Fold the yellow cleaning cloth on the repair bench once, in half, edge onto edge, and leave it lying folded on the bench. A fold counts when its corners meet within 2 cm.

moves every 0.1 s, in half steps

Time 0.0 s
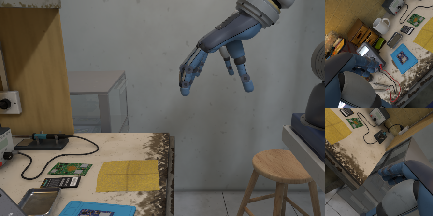C518 R536544475500600500400500504080t513490603i518589604m503590605r489590602e606441438 L521529370500600500600500497081t513510603i518411604m503411605r489410602e618442363

R502498500 L502498500
Lm500501500
Li498500500m500516499r500509501
Li496500500m500537488r500536496
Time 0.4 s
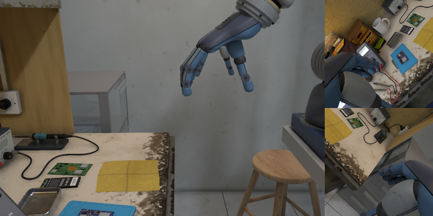C518 R536544475500600500400500504080t513490603i518589604m503590605r489590602e606441438 L521529370500600500600500497081t513510603i517411604m503414605r489412602e618442363

Li496500500m501547468r502554473
Li497500500m502537463r502545457
Lm502517472r502522461
hold
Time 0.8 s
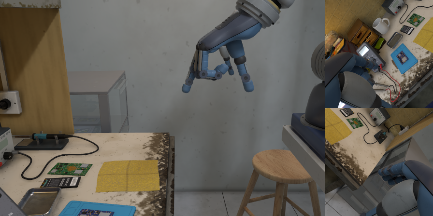C518 R536544475500600500400500504080t513490603i518589604m503590605r489590602e606441438 L521529370500600500600500497061t513510603i513411604m505463568r491467562e618442363

Lm500502494
Lm500500496r500500496
Rm500499500 Lr500499497
Ri498500500m500484499r500491501
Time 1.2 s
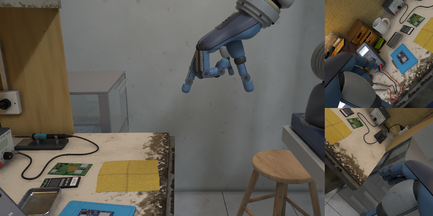C518 R536544475500600500400500504080t513490603i518589604m503589605r489590602e606441438 L521529370500600500600500497061t513511603i513411604m505463563r491466556e618442363

Ri496500500m500463488r500464495
Ri496500500m501452468r502446473
Ri497500500m502463463r502456456
Rm502483472r502479460
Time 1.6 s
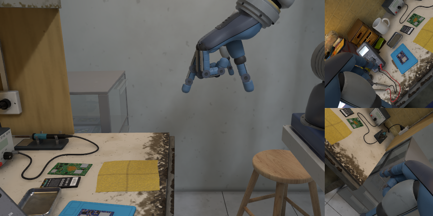C518 R536544475500600500400500504062t513490603i514589604m504541578r491537579e606441438 L521529370500600500600500497061t513511603i513411604m505463563r491466556e618442363

hold
Rm500499494
Rt500501500i500499500m500500496r500500497 Lt500499500i500501500
R488500498504490499500t500511501i500489501 L486502504497508496500t500488501i500511501
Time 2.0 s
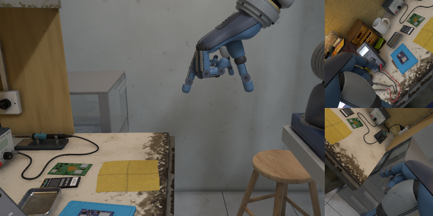C518 R536544475500600500400500503059t513490603i513588604m505537563r491534556e606441438 L521529370500600500600500496059t513510603i513412604m505463563r491466556e618442363

R467500495510476497500t500514501i500486501 L463508509490520489500t500487501i500514501
R452502491511468494500t500515501i500485501 L446512516488528486500t500486501i500515501
R448504487511464492500t500512500i500487500 L442516518490532483500t500488500i500513500
R449508483509462493500t500513500i500487500 L444520520492534485500t500487500i500513500
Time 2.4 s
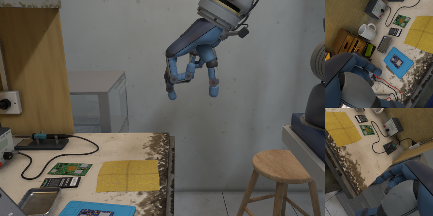C518 R527545474503600508402505482035t513506605i513571605m505537563r491534556e595442438 L511531373509599492597489479036t513495605i513429605m505463563r491466556e601441364

R451512481509462495500t500506500i500495500 L445524522492534487500t500497500i500502500
R450514477507464495500t501520497i501482497m500500498r500500498 L445526524494534489500t501487499i501512499m500500498r500500498
R450516475505464493500t500502500i500498500m500500499r501500500 L447528526496536488500t500498500i500503500m500500499r500500499
R452520473505462493500t500502500 L447530528499536490500t500497500m500501500
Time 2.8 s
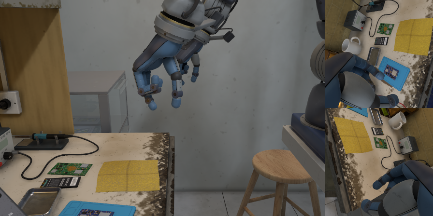C518 R516548469505599515411511457013t513521604i514556604m505537561r492534555e581445437 L499537378516597484587479455020t513484604i514440605m505463561r491466555e582444368

R455522470505462495500i499506501m500500501r500500501 L450534529501536490500t500493499i500507499m500500501
R455524466501462496500 L452536529503536492500t499499500i499499500r500500501
R457528466499462494500t500499500 L452538529503536493500
R458530464499462494500 L452542531505536495500
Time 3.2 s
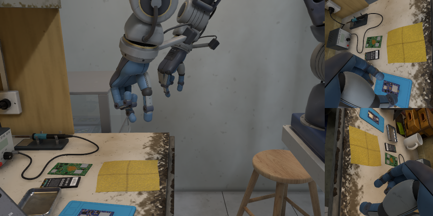C518 R505554462505598518430516431020t513517604i513562605m505537562r492534556e568450436 L487546385517596480568474431019t512483604i513439605m505463562r491466556e565450368

R460532459499462496500 L454544533508536497500
R461534457497462496500 L456544535508536499500t500501500
R465536456495462497500 L458546534510536501500
R467536456493462497500 L460548534510536501500
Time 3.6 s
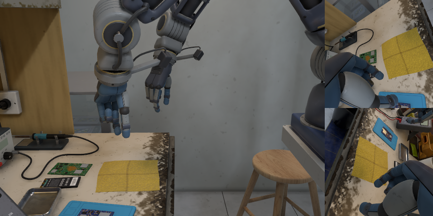C518 R496562452503599517453516413020t513517604i513562605m505537562r492534556e556456435 L477557392514597482546478414020t512484604i513438605m505463562r491466556e549460367

R469538454492464497500e445540494 L462550534512534502500
R471538452490464497500e447544494 L465550535513534504500
R474540447488462500500 L467552535515534506500
R476540449488464500500 L469552537515534506500
